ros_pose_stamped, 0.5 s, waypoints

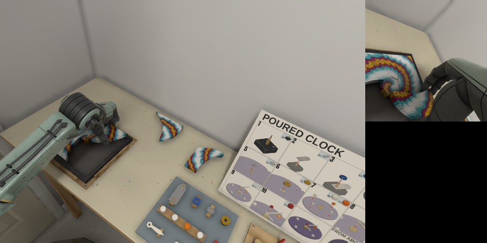R 501 -40 52, 9 -14 -99, 89 45 2, 60, tips 20 17 149, 31 94 150, 7 97 150, -14 51 67. Base. Camera 101 -402 666, 67 16 -73, 35 -93 12
pose: {position: {x: 0.5007, y: -0.0404, z: 0.0515}, orientation: {x: 0.525, y: 0.847, z: -0.034, w: 0.076}}
gripper: {position: 0.0599}
thumb: {thumb_x: 0.0198, thumb_y: 0.0165, thumb_z: 0.1486}
index: {index_x: 0.0311, index_y: 0.0937, index_z: 0.1498}
middle: {middle_x: 0.0073, middle_y: 0.0972, middle_z: 0.1501}
ring: {ring_x: -0.0135, ring_y: 0.0515, ring_z: 0.0672}
base: {forward: 0.0000, left: 0.0000, turn_left: 0.000}

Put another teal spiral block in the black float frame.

pose: {position: {x: 0.4993, y: -0.0425, z: 0.0463}, orientation: {x: 0.515, y: 0.853, z: -0.033, w: 0.076}}
gripper: {position: 0.0453}
thumb: {thumb_x: 0.0181, thumb_y: 0.0237, thumb_z: 0.1484}
index: {index_x: 0.0303, index_y: 0.0913, index_z: 0.1496}
middle: {middle_x: 0.0083, middle_y: 0.0912, middle_z: 0.1491}
ring: {ring_x: -0.0135, ring_y: 0.0506, ring_z: 0.0677}
